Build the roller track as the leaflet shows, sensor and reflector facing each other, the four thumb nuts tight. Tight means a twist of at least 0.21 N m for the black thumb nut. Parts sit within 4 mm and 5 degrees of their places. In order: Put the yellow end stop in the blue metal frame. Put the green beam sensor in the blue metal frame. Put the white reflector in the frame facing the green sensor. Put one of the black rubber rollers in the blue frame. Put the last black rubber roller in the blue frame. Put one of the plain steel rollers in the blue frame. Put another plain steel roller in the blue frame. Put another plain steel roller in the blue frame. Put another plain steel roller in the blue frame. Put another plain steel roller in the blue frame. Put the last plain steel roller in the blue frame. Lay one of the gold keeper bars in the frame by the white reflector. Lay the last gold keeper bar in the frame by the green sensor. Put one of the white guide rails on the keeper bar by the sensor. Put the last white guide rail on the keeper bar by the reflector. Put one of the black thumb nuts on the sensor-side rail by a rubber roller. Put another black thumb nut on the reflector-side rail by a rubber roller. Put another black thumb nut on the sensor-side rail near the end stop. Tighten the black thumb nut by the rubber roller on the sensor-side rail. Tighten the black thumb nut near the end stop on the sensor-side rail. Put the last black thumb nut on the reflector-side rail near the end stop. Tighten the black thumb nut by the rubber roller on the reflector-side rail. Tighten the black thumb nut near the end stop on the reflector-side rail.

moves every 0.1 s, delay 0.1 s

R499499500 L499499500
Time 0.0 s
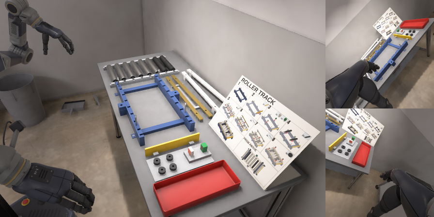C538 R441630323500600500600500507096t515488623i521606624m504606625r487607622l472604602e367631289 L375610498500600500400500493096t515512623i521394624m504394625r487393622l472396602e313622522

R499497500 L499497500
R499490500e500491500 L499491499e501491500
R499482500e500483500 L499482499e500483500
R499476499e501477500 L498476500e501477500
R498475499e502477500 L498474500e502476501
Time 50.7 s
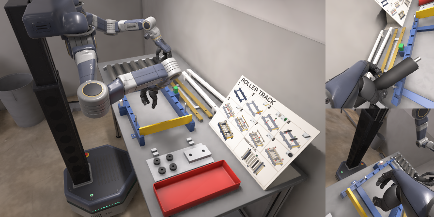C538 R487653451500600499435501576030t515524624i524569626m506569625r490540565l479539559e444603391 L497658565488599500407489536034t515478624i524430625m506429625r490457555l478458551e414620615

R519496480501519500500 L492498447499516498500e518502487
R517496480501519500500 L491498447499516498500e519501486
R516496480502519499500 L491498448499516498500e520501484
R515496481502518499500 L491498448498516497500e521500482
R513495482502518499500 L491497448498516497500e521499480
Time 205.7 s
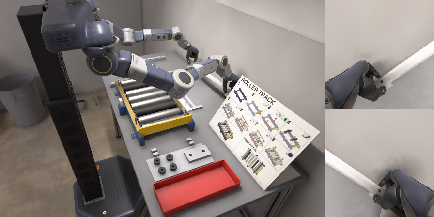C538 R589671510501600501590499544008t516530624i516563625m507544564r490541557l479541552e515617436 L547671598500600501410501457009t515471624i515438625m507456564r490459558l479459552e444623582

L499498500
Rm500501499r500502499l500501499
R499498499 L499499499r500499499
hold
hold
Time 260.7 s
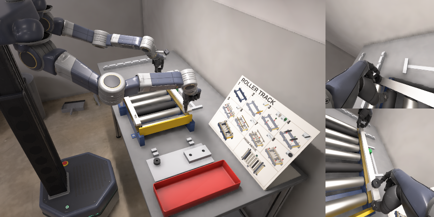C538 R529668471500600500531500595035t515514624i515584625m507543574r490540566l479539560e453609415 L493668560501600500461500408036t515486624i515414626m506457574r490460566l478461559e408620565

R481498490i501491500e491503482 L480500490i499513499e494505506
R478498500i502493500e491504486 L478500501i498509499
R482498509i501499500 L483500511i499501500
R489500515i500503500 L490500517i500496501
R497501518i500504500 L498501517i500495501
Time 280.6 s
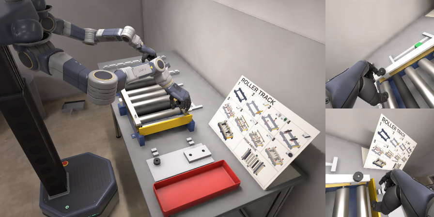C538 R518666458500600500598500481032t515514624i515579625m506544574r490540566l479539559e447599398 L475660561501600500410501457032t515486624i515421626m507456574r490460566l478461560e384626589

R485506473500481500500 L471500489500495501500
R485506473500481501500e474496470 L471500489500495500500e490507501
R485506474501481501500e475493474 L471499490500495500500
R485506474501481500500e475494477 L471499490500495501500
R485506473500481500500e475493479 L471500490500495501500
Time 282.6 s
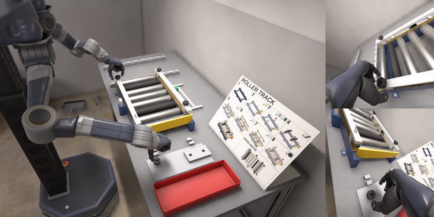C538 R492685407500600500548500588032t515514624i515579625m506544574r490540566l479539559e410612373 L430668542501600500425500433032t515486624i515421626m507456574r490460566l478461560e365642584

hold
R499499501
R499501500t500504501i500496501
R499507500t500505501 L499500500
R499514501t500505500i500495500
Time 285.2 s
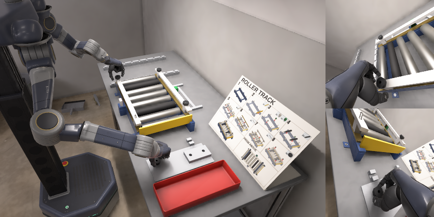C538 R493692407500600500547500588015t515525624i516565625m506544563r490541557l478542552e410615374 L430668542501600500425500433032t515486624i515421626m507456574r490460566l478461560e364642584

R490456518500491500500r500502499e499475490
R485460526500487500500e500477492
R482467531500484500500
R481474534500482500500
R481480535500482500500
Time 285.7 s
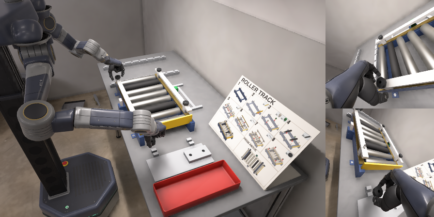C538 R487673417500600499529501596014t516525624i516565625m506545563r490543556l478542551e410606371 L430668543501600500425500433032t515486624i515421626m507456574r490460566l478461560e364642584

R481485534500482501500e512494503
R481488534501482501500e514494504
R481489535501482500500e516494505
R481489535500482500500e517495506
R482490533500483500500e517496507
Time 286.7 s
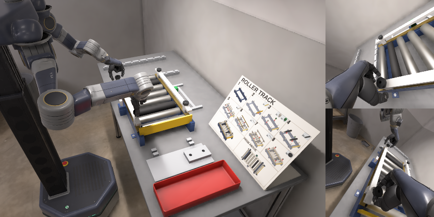C538 R468661451501600499468501595014t516525624i516565625m506545563r490543556l478542551e424600376 L430668543501600500425500433032t515486624i515421626m507456574r490460566l478461560e364642584

R496507505
R498502501500499500500
hold
hold
R499500501
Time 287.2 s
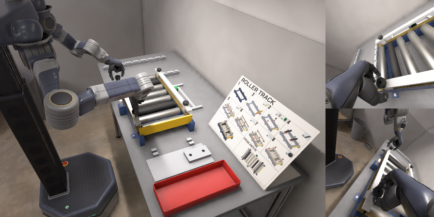C538 R466664454500600500463500593014t516525624i516565625m506545563r490543556l478542551e426602378 L430668543501600500425500433032t515486624i515421626m507456574r490460566l478461560e364642584

R499501501
R499503501499500500500
R498505501
R498505501
R499505501
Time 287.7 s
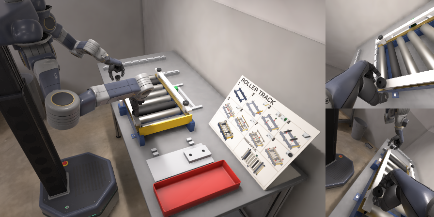C538 R466666454500600499463501593014t516525624i516565625m506545563r490543556l478542551e426603378 L430668543501600500425500433032t515486624i515421626m507456574r490460566l478461560e364642584

R499505500
R499505500
R499504500
hold
R499500500
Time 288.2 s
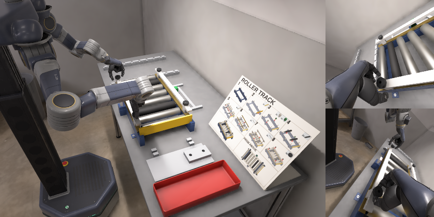C538 R466668454500600499463501593014t516525624i516565625m506545563r490543556l478542551e426604378 L430668543501600500425500433032t515486624i515421626m507456574r490460566l478461560e364642584

hold
hold
Rt500506499i500494499
R499498500t499500500i500500501
Rt500499500i500501500
Rt500498500i500502500
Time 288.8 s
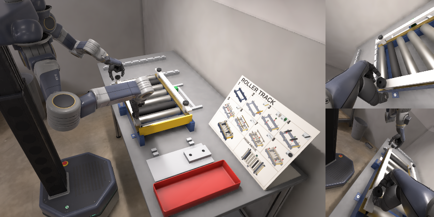C538 R466668454500600499463501593016t515524624i515566626m506545563r490543556l478542551e426604378 L430668543501600500425500433032t515486624i515421626m507456574r490460566l478461560e364642584

Rt500496500i500503499
Rt500492500i500510500m500499503r500499502l500499501
Rt500492500i500512500m500500506r500500504l500500503
Ri500508500m500500506r500499504l500499504
Rm500500506
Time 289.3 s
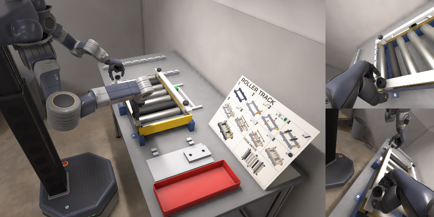C538 R466668454500600499463501593031t515515624i515579626m506544568r490543559l478541554e426604378 L430668543501600500425500433032t515486624i515421626m507456574r490460566l478461560e364642584

Rm500499505r500497504l501497504
R500499497m500499504r500498504l501498503 L496499498
R501498492r500498503l501499503 L493498496500500501500
R502497490501500499500m500500501r500500502 L492498494
R502497490r500500502 L493498494
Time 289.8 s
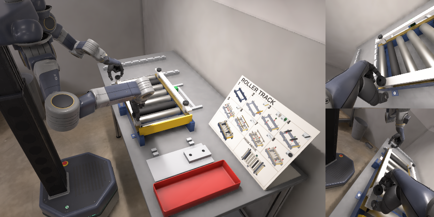C538 R467667451500600500463500593032t515514624i515579626m506543574r490540564l479539559e425604377 L428668541500600500425500433033t515486624i515420626m507456574r490460566l478461560e365643583

R506499494l500500501 L496499491
R512499497e509497505 L500499486
R515499494e509497505 L498499483i501507500
R512500488i500494499e504498502 L493500483i501510500
R504500483i500493499e498498498 L486500487i501512499
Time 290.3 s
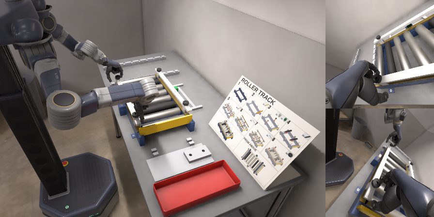C538 R473667449500600500463500593034t515514624i515584626m506543574r490540566l479539560e426604379 L428667536500600500426500433036t515486624i515413626m507456574r490460566l478461560e368644580

R497499480i500492499 L480499494i500513499
R488499483i502492500 L479499503i499513499
R481499490i502494500 L481500512
R479499501i502499501 L490500518i498501500
R483500509i501502501 L500500520i499495500e489492514
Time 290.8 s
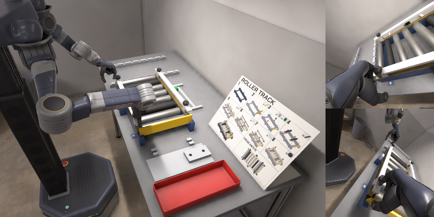C538 R468667442501600500463500593029t515514624i515573625m506543574r490540566l479539560e420604375 L420667537500600500425500434029t515486624i516427625m507456574r490460566l478461560e363644582

R489501514i500504501 L508501516i500494501e495493510
R496500516i499505500 L513500511i500493501e501496505
R503500516i499508500 L517500503i500490501
R510500515i498509500 L518500495i501490501
R518500510i497509500e515498508 L515501487i502493500
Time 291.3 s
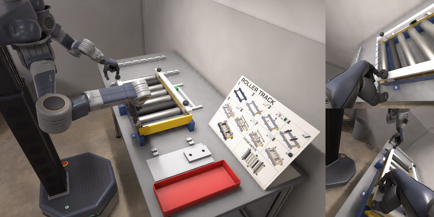C538 R465667448500600500462500592030t515515624i517577625m506543574r490540566l479539560e422604376 L424667542500600500426500433033t515486624i513420625m507456574r490460566l478461560e362642584

R520500502i497503500 L510501483
R516499494i498499500 L501500482i502503500
R509499488i500497500 L492499483i501505500
R502499484i501495500 L484499489i500506500
R496499483i501495500 L480499495i500508500
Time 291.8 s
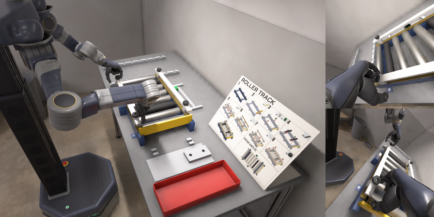C538 R474668446500600500463500593035t515514624i513585625m506543574r490540566l479539560e426604378 L426668533500600500425500434036t515486624i517413625m507456574r490460566l478461560e369645579

R489499485i503493500 L480499504i499510500e489498506
R480499490i503492500 L482500512i498510500e485496512
R477499500 L488500519i497504500e485495514
R480500509i502501501 L498500522i497499500e487494513
R488500515i501502501 L508501518i497497500e493495509
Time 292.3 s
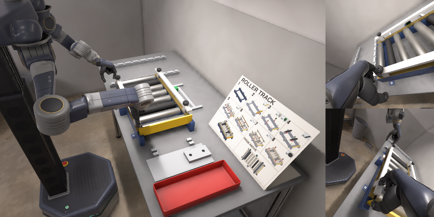C538 R466667442501600500463500593029t515514624i516574625m506543574r490540566l479539560e419604374 L420667538500600500425500434029t515486624i516429625m507456574r490460566l478461560e362643584

R496501517i500505501 L514501512i497493500
R504501515i499504500 L517501504i498490501
R510500513i498506500e514498507 L518500495i499488501
R517500508 L515500486i500492500
R519500502i498501500 L509501482
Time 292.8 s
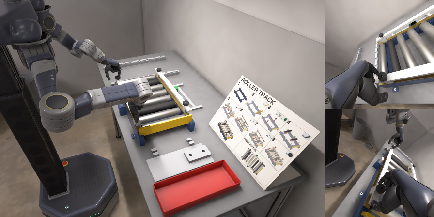C538 R467667450500600500462500593033t515515624i516582626m506543574r490540566l479539560e423604377 L426667541500600500426500433034t515486624i513417625m507456574r490460566l478461560e364642584

R516500494i498498500 L500500482i502503500
R511499487i499496500 L492499483i502505500
R502498484i500495500 L485499488i502508500
R496499482i501493500 L480500494i501511500e495501501
R488499484 L479500503i499513500
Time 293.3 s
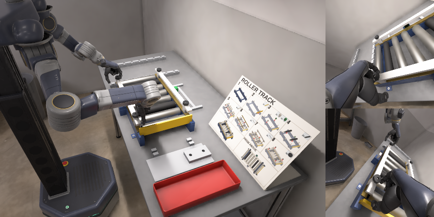C538 R474668444501600500463500593033t515514624i513583625m506543574r490540566l479539560e425604377 L425668533500600499425500434037t515486624i518413625m507456574r490460566l478461560e369644579

R480499490i503494500e489497493 L480500512i497513500
R478499501i502498500 L488500520i496507500
R481499510 L498500522i498500500
R489500514i500502500 L508500517i499497500
R495501516i500506500 L514501510i499493500
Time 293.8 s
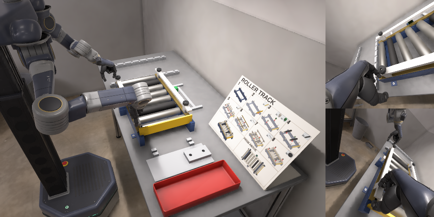C538 R465667443501600500463501593028t515514624i516572625m506543574r490540566l479539560e419604374 L420668540500600500425500434029t515486624i515427625m507456574r490460566l478461560e362642584

R503501516i499509500 L516501502i500491500
R510500515i499510500 L517500495i501490501
R517500509i498509500e515498508 L514500486i502494500
R520500502i498504500e514497508 L509500482i502499500
R517500494i498500500e509498505 L500500481i502502500
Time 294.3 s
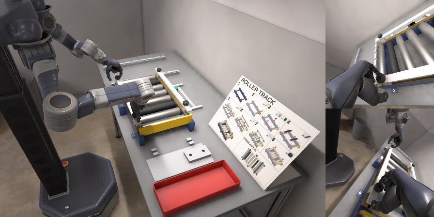C538 R469668450500600500462500593034t515515624i516585625m506543574r490540566l479539560e425604377 L428668539499600500426500433035t515486624i514415625m507456574r490460566l478461560e366642583

R510499488i498496500 L492499483i502505500
R502499484i499495500 L485499489i501506500
R496499482i501493501 L480499495i500509500e495501501
R489499485i502491501 L479500503i499510500e490498507
R480499490i503492501 L482500512i498510500
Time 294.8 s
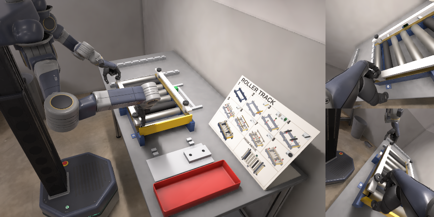C538 R473668442501600500464500593032t515514624i513579625m506543574r490540566l479539560e423604376 L423668533500600500424500435032t515486624i519422625m507456574r490460566l478461560e368644580

R477499500i502497500 L489500519i497504500
R480499509i502500500 L498500522i498499500
R488500514i501502500 L507501518i497496500
R495501517i500505500e506499503 L514501512i497493501
R503501515i500505500 L517501504i497489501
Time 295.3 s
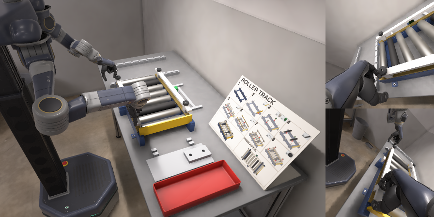C538 R465668445501600500463500593029t515515624i516574625m506543574r490540566l479539560e419605374 L421668541500600500425500433027t515486624i515431624m507456574r490460566l478461560e362642585

R511500513i499506500 L517500495i499488501
R517500509i498506500 L515500486i500491500
R519500502i498502500 L510501482
R516500494i498499500 L501500481i502502500
R511499487i498496500 L492499483i502505500
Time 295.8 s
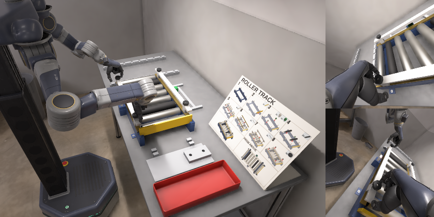C538 R471668450500600500462500593034t515515624i516585625m506543574r490540566l479539560e426605379 L429668537499600500426500433036t515486624i513414625m507456574r490460566l478461560e368642582

R503498483i499494500e497496497 L485499489i501506500e501502497
R496498482i500493500 L480499495i501509500e495501502
R488499484i502492500 L479499503i499511500e489500506
R480499489i502493500 L480500512i497513499e485498510
R478499500i502498500 L487500520i495509499e484495513
